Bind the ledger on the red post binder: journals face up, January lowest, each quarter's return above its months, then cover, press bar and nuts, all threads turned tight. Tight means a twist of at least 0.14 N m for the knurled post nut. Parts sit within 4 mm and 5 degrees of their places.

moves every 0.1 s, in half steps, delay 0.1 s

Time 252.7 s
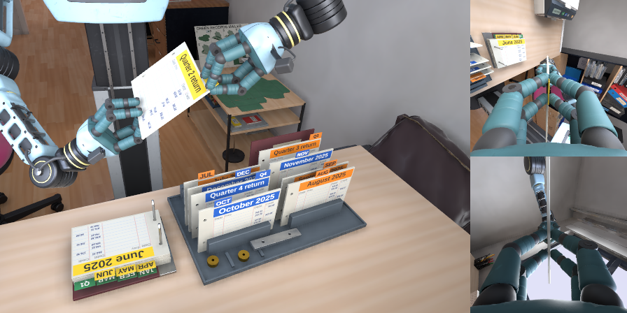C537 R452584397579443520447419476001t519492631i519509631m481509632r481492631e361577434 L488562391420556480449418474000t519506630i519494630m481494630r481505630e530530479

Rm500465473
Rt500525484
Lt500478487
Rm500466474 Lt500488495i500520489m500519489r500481489
L499498503t500500499i500499500m500501500r500501500
L502496504t500502500i500498500m500498500r500502500
L504492505t500504500i500496500m500496500r500504500
L517482508t500507500i500492500m500493500r500508500
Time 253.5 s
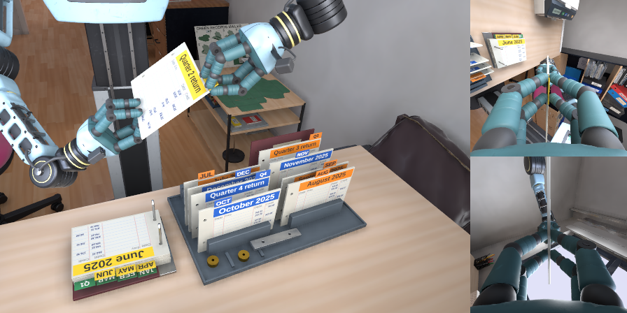C537 R452583397579443520447419476000t519494630i519507630m481507631r481494630e361577434 L489562391420556480449418474000t519508630i519492631m481491631r481508631e530530479

L537468513502500499500t500508500i500491500m500492500r500508500
R495498503500502500500 L545454516509494496500t500505500i500494500m500494500
R495498503500504500500 L539444512522486490500t500502501m500497500
R486500502500514504500 L511444508541472479500
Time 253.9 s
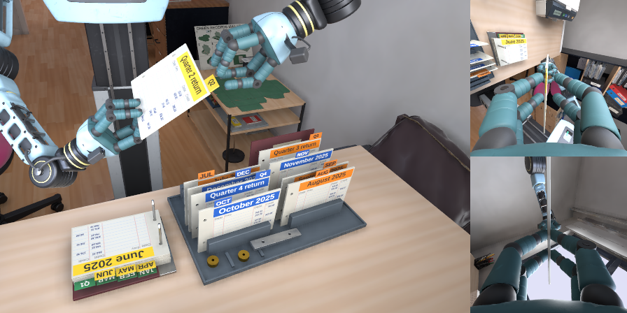C537 R452584397580443520447418476000t519494630i519507630m481507631r481494630e361577434 L495557392421557480449419471015t519516630i519484631m481484631r481515631e530529480

R472506502501530511500 L475450503559458470500
R453522503500550520500 L439476498572442459500e473430471
R436544504500568529500e362534568 L406508494575428453500e462430456
R427574506502582537500e374540597 L387550491571418449500e449438444
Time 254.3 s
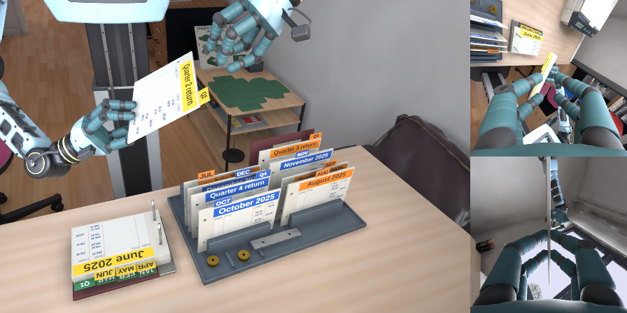C537 R448586397586449504450415486000t519494630i519507630m481507631r481494630e350580437 L491551392436576485449444435015t519516631i519484631m481484631r481516631e529520478

R424604507503590539500 L379588491566410447500e434450430
R426634508502594541500 L376624490556406445500e415464414
R426658506502596541500 L376658490549402444500e389482397
R427666506503596543500 L376690490537404443500e362508386
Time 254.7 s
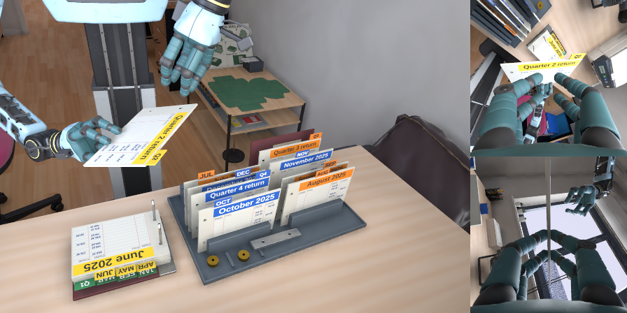C537 R436603396585467460467406507000t519494630i519507630m481507631r481494630e333588456 L472566390469595494480487403015t519516631i519484631m481484631r481516631e519511468

R425662505504598542500 L376720490528406442500
R430644507505592539500 L379730491516420450500
R437620508506584535500 L388720493509440463500
R453588509505566529500 L408680497502464477500
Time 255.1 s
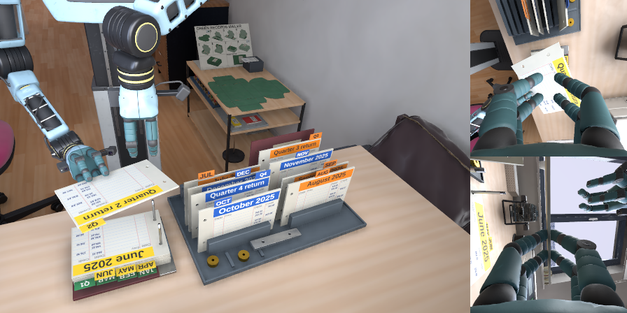C537 R424628395559484421495401516000t519494630i519507630m481507631r481494630e343596482 L453602388501600503528503404015t519516631i519484631m481484631r481516631e495516449

R471556509502544519500i500463472r500535473 L434626500498482487500
R486530509502526510500 L461574503
L481536502497496499500
R500504504501506502500
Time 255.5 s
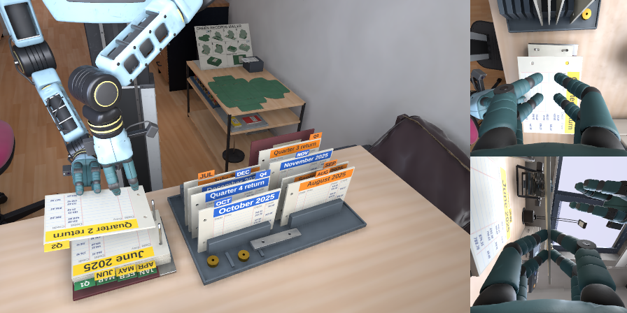C537 R419638396539490409509401514000t519494630i519507630m481507631r481494630e355597491 L443622388509600504539500408015t519516631i519484631m481484631r481516631e476532443

hold
L499500503
hold
hold
hold
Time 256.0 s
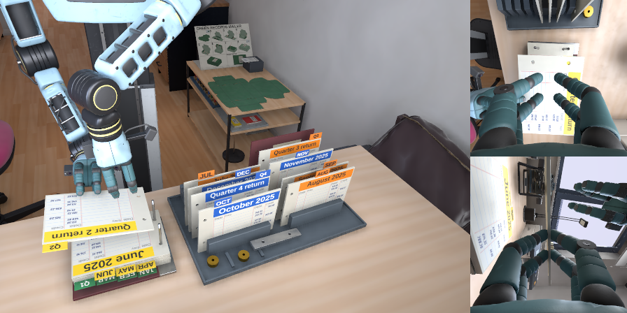C537 R419638396538491408510401514000t519494630i519507630m481507631r481494630e357597492 L443623388508600503539500408015t519516631i519484631m481484631r481516631e475533443

hold
R503498501 L504500503
hold
R502498499
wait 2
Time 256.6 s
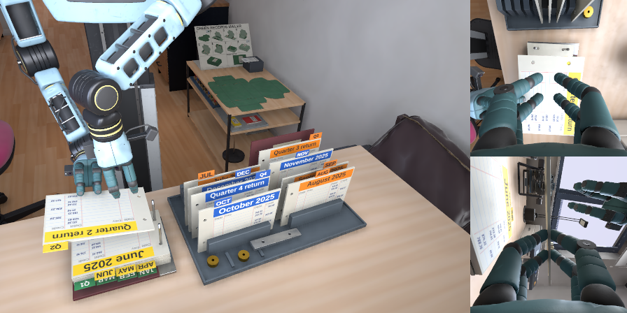C537 R419638396538491408510401514000t519494630i519507630m481507631r481494630e357597492 L443623388508600503539500408015t519516631i519484631m481484631r481516631e475533443

R501498502
hold
L501498502
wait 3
R507500506
R513502509500500500500
